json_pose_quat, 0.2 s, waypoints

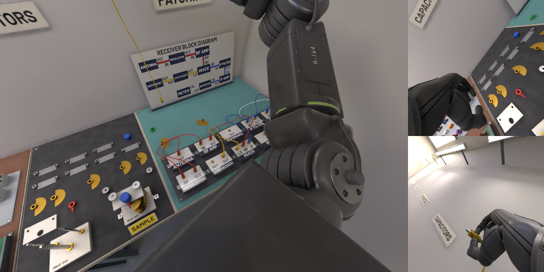R 670 -178 1404, 63 44 -64, 53 37 77, 1, tips 15 28 90, 16 47 91, 6 38 53, -9 36 47, -18 35 43. L 496 289 1054, 5 16 -99, -97 26 -1, 12, tips 14 -22 90, 14 -57 92, 5 -36 62, -8 -34 55, -18 -33 49. Base. Head -42 53. Camera 108 -51 1444, 44 -40 -80, -67 -74 0
{"right": {"position": [0.670, -0.178, 1.404], "rotation": [0.194, 0.419, 0.803, 0.376], "gripper": 0.001, "thumb": [0.015, 0.028, 0.090], "index": [0.016, 0.047, 0.091], "middle": [0.006, 0.038, 0.053], "ring": [-0.009, 0.036, 0.047], "little": [-0.018, 0.035, 0.043]}, "left": {"position": [0.496, 0.289, 1.054], "rotation": [0.070, -0.606, 0.791, 0.050], "gripper": 0.012, "thumb": [0.014, -0.022, 0.090], "index": [0.014, -0.057, 0.092], "middle": [0.005, -0.036, 0.062], "ring": [-0.008, -0.034, 0.055], "little": [-0.018, -0.033, 0.049]}, "base": [0.000, 0.000, 0.000], "head": [-0.733, 0.926]}

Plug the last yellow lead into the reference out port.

{"right": {"position": [0.670, -0.177, 1.403], "rotation": [0.194, 0.419, 0.803, 0.375], "gripper": 0.000, "thumb": [0.017, 0.042, 0.084], "index": [0.019, 0.034, 0.083], "middle": [0.006, 0.037, 0.053]}, "left": {"position": [0.497, 0.290, 1.054], "gripper": 0.013, "ring": [-0.008, -0.034, 0.056], "little": [-0.017, -0.033, 0.049]}, "base": [-0.012, -0.002, -0.102]}
